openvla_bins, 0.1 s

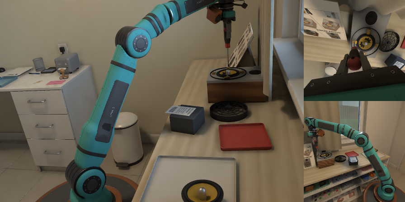R 376 -329 1501, 13 91 39, 10 38 -92, 31. Camera 641, -13 -91 -39

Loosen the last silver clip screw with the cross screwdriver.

123 131 127 128 128 128 50
